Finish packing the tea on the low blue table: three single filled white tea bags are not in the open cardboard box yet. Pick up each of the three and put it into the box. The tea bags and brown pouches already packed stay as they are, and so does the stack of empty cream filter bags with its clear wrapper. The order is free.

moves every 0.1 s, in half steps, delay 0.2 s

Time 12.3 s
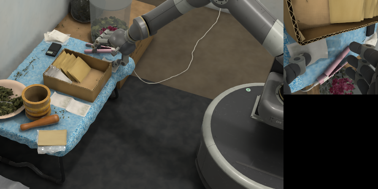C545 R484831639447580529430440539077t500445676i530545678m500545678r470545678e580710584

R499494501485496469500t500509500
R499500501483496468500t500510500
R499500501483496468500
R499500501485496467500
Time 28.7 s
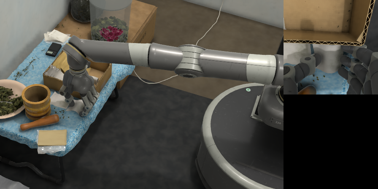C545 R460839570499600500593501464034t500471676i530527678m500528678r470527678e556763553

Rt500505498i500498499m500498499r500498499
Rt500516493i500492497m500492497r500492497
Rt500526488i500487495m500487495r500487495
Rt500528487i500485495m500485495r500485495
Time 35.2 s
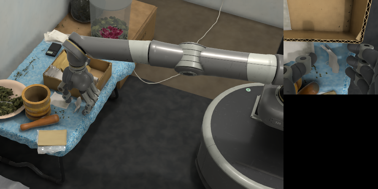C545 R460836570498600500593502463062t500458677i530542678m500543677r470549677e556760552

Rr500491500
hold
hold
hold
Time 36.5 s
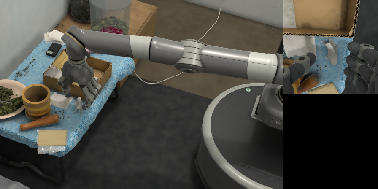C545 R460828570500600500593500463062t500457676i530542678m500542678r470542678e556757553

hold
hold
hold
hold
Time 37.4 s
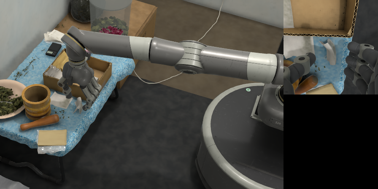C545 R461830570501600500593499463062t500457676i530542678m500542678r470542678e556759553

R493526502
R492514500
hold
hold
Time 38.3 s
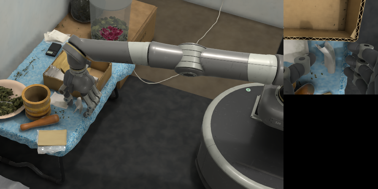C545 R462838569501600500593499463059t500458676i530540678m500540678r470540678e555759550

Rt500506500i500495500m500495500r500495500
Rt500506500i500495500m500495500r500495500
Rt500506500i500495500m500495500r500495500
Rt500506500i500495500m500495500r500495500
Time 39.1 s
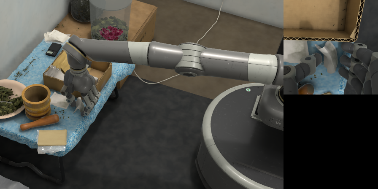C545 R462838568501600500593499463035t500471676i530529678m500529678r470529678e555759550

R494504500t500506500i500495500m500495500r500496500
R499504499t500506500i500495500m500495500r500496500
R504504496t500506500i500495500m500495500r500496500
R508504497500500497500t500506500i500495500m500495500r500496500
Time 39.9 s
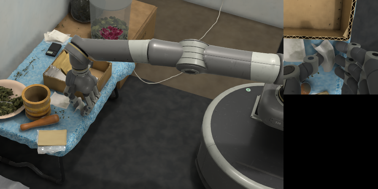C545 R464837567501600500593499464022t500472678i530517678m500517678r470520678e555751545

R513510495t500508497i500495500m500494500r500496500
Rt500508497i500495500m500494500r500496500
Rt500508497i500495500m500494500r500496500
Rt500508498i500495500m500494500r500495501
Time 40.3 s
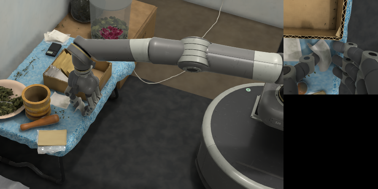C545 R466837567501600500593499464024t500465679i530512678m500511678r470515678e556746542

Rt500506498i500495500m500494500r500495500
Rt500506498i500495500r500495500
Rt500506498i500496500r500494500
Rt500505498r500495500
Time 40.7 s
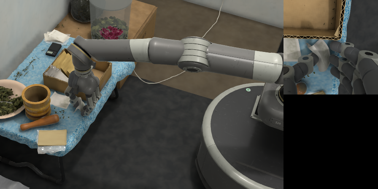C545 R466837567501600500593499464019t500463678i530506678m500505679r470510678e556746541

Rt500504499r500495500
Rt500512497i500496498m500496498r500497498
Rt500503499i500499500m500499500r500498500
Rt500514496i500494497m500494497r500495497
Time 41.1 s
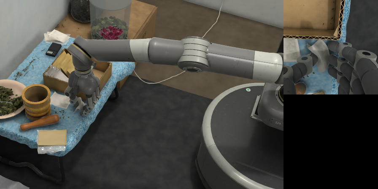C545 R466837566501600500593499464018t500462677i530503678m500503678r470504678e556746541

Rt500525492i500490495m500491495r500490495
Rt500534488i500486493m500486493r500486493
R500506500i500490495m500487493
R500502500r500494497
R500498500r500498499
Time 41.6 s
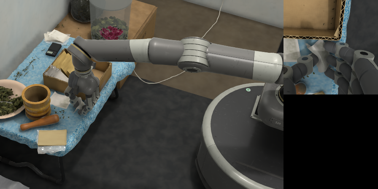C545 R466837567501600500593499464014t500464676i530493674m500501677r470495673e556746542

R500494500
R499492501
R499490501
R500488500t500531488
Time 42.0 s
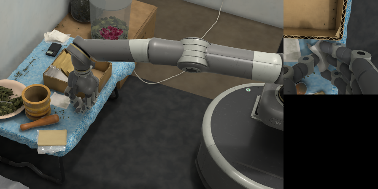C545 R466837567502600500593498464013t500465676i530488671m500501677r470489671e556747542

Rr500499500
hold
hold
hold
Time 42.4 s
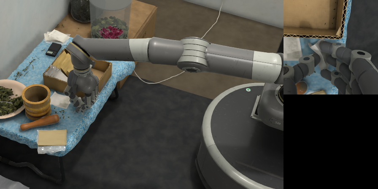C545 R466836567502600500593498464011t500467676i530488671m500500677r470489671e556747543

hold
R496494502t500528489i500503501m500490494r500503501
R492494503t500515495i500520506m500508500r500520506
R489494506t500495499i500540508m500525501r500542508
R489494506501502501500t500485500i500552506m500541501r500545506
R490498505502502504500t500480501m500537501
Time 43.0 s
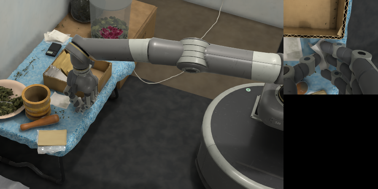C545 R465836567503600499593497464011t500469675i530492672m500502677r470493672e556749544

R492502503503500508500t500485501i500524500m500525500r500522500
R493504505506500514500t500493500i500510499r500513499
R493506505508500518500t500498500
R490506505508500518500
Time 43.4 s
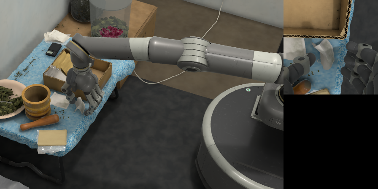C545 R464835568499600501593501463063t500455676i530541679m500541678r470536678e556746542

R488506508508500515500r500502500
R483508509506500511500
R479506511503500508500
R478508509
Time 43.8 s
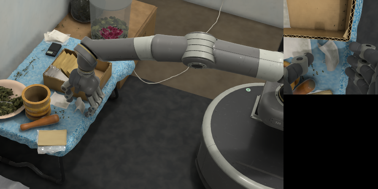C545 R462836569486599506592515464069t500453676i530545678m500545678r470544678e558736535

R479508508
R479508508
R481506509
R482506508
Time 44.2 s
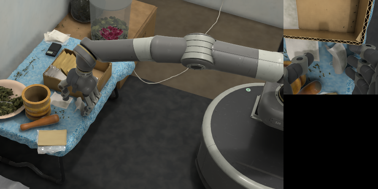C545 R458837571483598507591519464069t500453676i530545678m500545678r470545678e557739537

R480504506
R481504509
R481504509
R486504506r500498500
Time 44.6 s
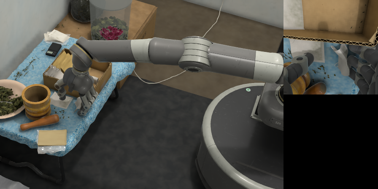C545 R455837572483598507591519464070t500453676i530545678m500546678r470546678e556744540

Rm500498500
Rm500497500r500497500
hold
R494504503m500496500
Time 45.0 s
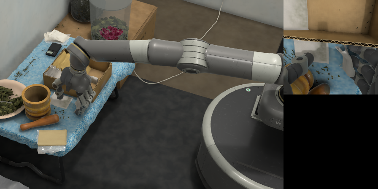C545 R453837573483598507591519464071t500453676i530545678m500547678r470546678e556748543

R490504505
R486502506r500498500
R483502506m500495499
R480502506m500493499
R476504508m500491499r500497500
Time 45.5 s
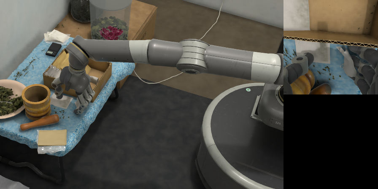C545 R452837573483598507591518464074t500453676i530545678m500549678r470546678e555750544

R476504508m500487499
R480504506m500483499
Rm500480499r500495500
Rm500477499
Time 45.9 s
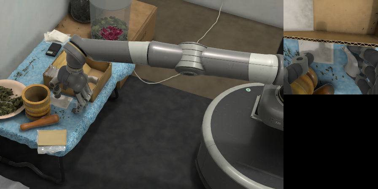C545 R450837574484598507592518464081t500453676i530545678m500557678r470547678e555757549

Rm500475498
Rm500473498
R485500505m500471498
R483496504m500469497
R483492504m500468496r500498499
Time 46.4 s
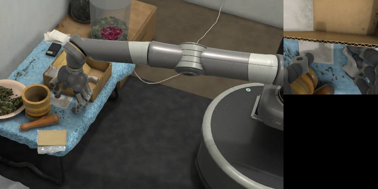C545 R450837574484598507592518464080t500453676i530545678m500556678r470544678e555758550

R483488504m500466496
R483484504m500464495
R483480504m500462494
Rm500461493
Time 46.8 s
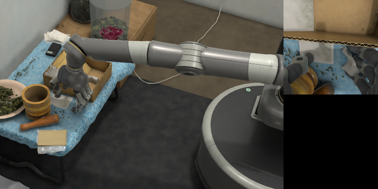C545 R450836574484598507592518464079t500453676i530545678m500555679r470544678e555757549

Rm500459492r500499500
Rm500457491
Rm500456490
R482484502500502503500m500454490
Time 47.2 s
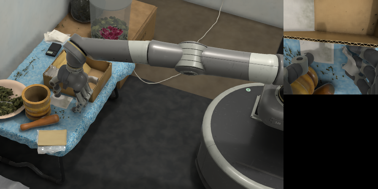C545 R450836574483598508592518464079t500453676i530545678m500555679r470544678e555755548

R479486502m500453489
R475488504500500506500m500451488r500499500
R469488504502500507500m500450487
R466490504502502507500m500448486
R465490506500502508500m500446486
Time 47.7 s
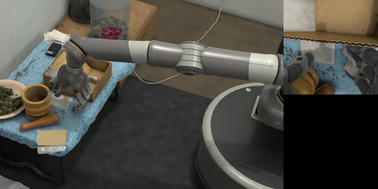C545 R450836575483598508592519465079t500453676i530545678m500555679r470545678e555756548

R465492506502502510500
R462492506502502510500m500443487r500494500
R461492507502504510500r500492500
R462492506502504510500r500490500
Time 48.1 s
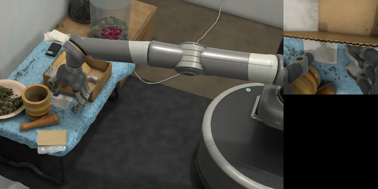C545 R448836575482598509592520465084t500453676i530545678m500560678r470549678e555758550

Rr500488500
Rr500487500
Rr500486499
Rr500485499
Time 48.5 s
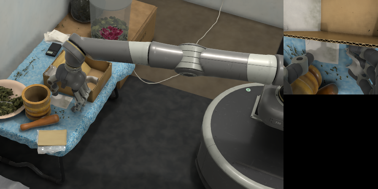C545 R448835575481598509592521466087t500453676i530545678m500563678r470551678e556760552

Rr500485499
Rr500485499
Rr500484499
hold
Rr500485499
hold
R466494504
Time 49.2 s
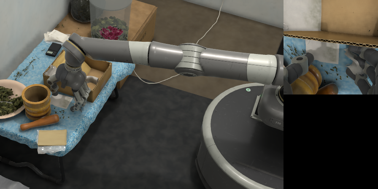C545 R448835575481598508592521466086t500453676i530545678m500562678r470546678e556760552

hold
R462494503500504511500
R457492499502504513500r500493499
R456492498503504514500r500496499
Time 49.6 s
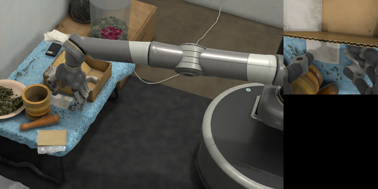C545 R447835576481598509592521466087t500453676i530545678m500562678r470539678e556761552

R455492496r500499500
R453492495502506513500r500505500
R454490493502506513500r500509501
R457490493502506513500r500509501
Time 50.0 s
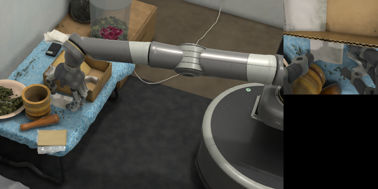C545 R445835576478597510591524467091t500453676i530545678m500566678r470535677e556761552

R460488487
Rr500504500e500482489
R478492485497506503500m500475491e498478485
Rm500516506
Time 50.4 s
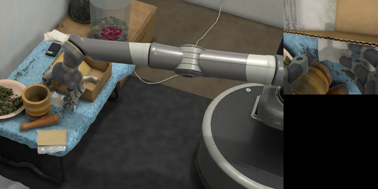C545 R441833576472595511590530467040t500453676i530545678m500516671r470544678e556763554

Rm500533509
R487504505m500538511
R487504505500500500500
R492506503t500504500i500496500m500515504r500496500
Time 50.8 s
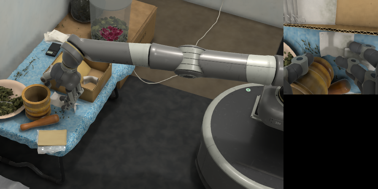C545 R440832574472595511589531465048t500452676i530545678m500524674r470545678e556763552

R493500502i500498500m500501502r500498500
R497484497500500497500i500497500m500509501r500497500
R510468495498500493500t500505500i500497500m500498501r500498500
R522458491495500487500t500501500i500499500m500507500
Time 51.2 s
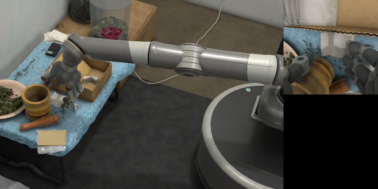C545 R441831575472595511589530465056t500455676i530543678m500535678r470543678e555760551

R539472487492500479500i500499500m500504500
R550488487490500472500
R549494488489500471500
R542496490491502475500
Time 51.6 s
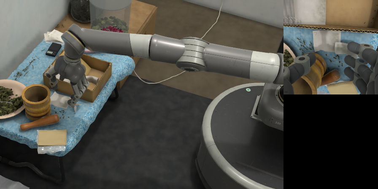C545 R449824572483598507591519464060t500457676i530541678m500540678r470542678e556751548

R531500490491500481500
R518500492494500486500e500504511
R507506501e502500507
hold
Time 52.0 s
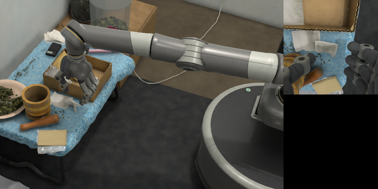C545 R459822570498600501593502463061t500457676i530541678m500541678r470542678e556755553

hold
hold
R480514504500500503500t500495500i500505500m500505500r500505500
R470528505500500506500e498496493
R466542507500500508500t500495500e500502494
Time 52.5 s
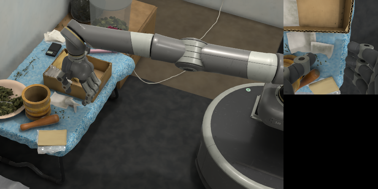C545 R460822569500600500593500463061t500457676i530541678m500541678r470542678e556757554

R468548508500500508500e497508497
R472552507500500506500
R480552504m500501500
R483540504501500501500
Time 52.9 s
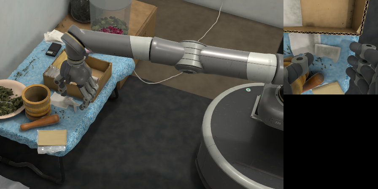C545 R456830570495600501593505463070t500452676i530546678m500546678r470546678e556760554

R486524503
R486510501
R487506502
hold
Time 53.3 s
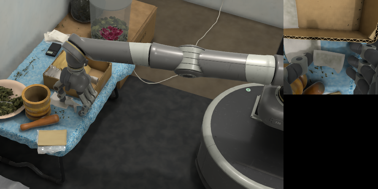C545 R456837571493600501593507463071t500452676i530546678m500546678r470546678e556765555

hold
R487504502
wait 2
R487506499
hold
R487504502
hold
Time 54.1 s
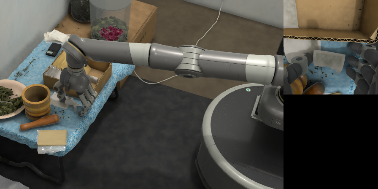C545 R455838570493600501593507463071t500452676i530546678m500546678r470546678e556765555

hold
Rt500505500i500495500m500495500r500495500
Re498480490
Ri500495500m500495500r500495500
Rt500505500i500495500m500495500r500495500
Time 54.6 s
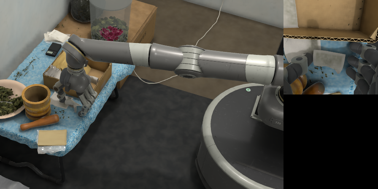C545 R455838570493600501593507463071t500452676i530546678m500546678r470546678e556765555

Rt500505500i500495500m500495500r500495500
Rt500505500i500495500m500495500r500495500
Rt500505500i500495500m500495500r500495500
Rt500505500i500495500m500495500r500495500
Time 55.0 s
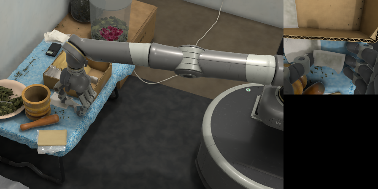C545 R455838570493600501593507463059t500458676i530539678m500540678r470540678e556764554

Rt500505500i500495500m500495500r500495500
Rt500501500i500495500m500495500r500495500
Ri500495500m500495500r500495500
R490502502i500495500m500495500r500495500
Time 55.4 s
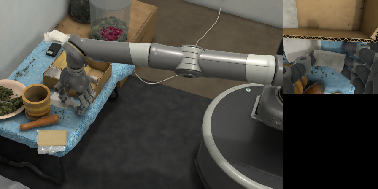C545 R455838570493600502593507463051t500460676i530534678m500534678r470534678e556764554

R487498502i500495500m500495500r500495500
R487496502t500501500i500495500m500495500r500495500
R487496502i500495500m500494500r500495500
R487490502i500495500m500494500r500495500
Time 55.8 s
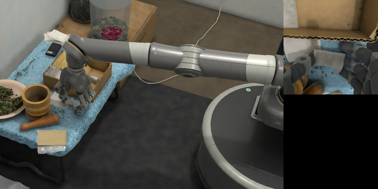C545 R455837570493600501593507463048t500459676i530528678m500530678r470528678e556764554

R487486502i500495500m500493499r500495500
R487478502i500495500m500496498r500495500
R487468502i500495500r500495500
R486458503i500495500r500495500
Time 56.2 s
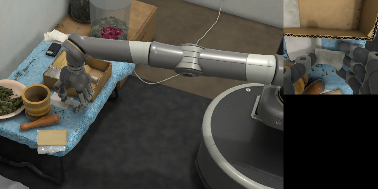C545 R455835570493600501593507463049t500459676i530522678m500531680r470523678e556763554

R489450503i500495500m500497499r500495500e502476507
R490442502i500495500r500495500e500468503
R492442500i500495500r500495500e498450487
R492454500i500495500r500495500e501454484
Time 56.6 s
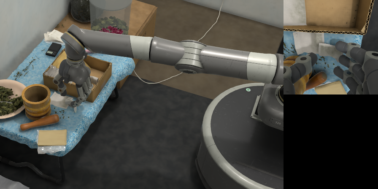C545 R455826570493600502593507463044t500460676i530517678m500527678r470517678e556759555

R490478502i500495500r500495500e504468490
Ri500495500r500495500
Rt500501500i500498500r500498500
Rt500512497i500495498m500494499r500495498
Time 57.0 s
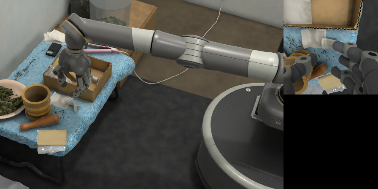C545 R455815570493600502593507463044t500460676i530511678m500527678r470512678e556753554

R487502502t500504500i500498500m500497500r500497500
Rt500505500i500498500m500495500r500498500
Rt500503501m500496501
Rt500504500m500496500
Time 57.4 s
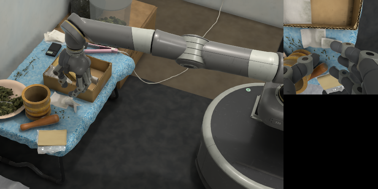C545 R455816570493600501593507463035t500466675i530507677m500524678r470507677e556753554

Rt500505500m500495500
Rt500505500m500494500
Rt500505500
Rt500505500m500495500
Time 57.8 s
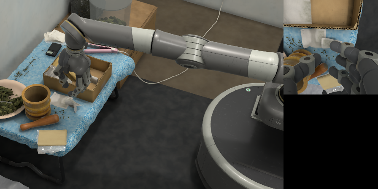C545 R455816570493600501593507463028t500469676i530507678m500520678r470507678e556753554

Rt500505500m500494500
Rt500505500
Rt500505500m500495500
Rt500505500m500495500
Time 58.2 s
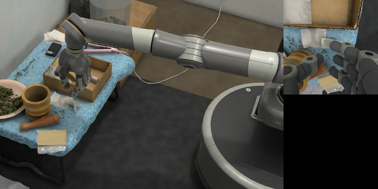C545 R455816570493600501593507463016t500474676i530507678m500514678r470507678e556753554

Rt500505500
Rt500505500
Rt500502500i500510500m500508500r500510500
Rt500492500i500518500m500517500r500518500
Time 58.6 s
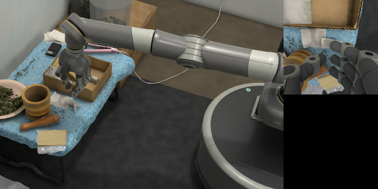C545 R455816570493600501593507463005t500480676i530507678m500508678r470507678e556753554

Rt500483500i500520500m500519499r500522500
Rt500475500i500522500m500523500r500525500
Rt500475500i500526500m500526500r500523500
Rm500521500r500519500
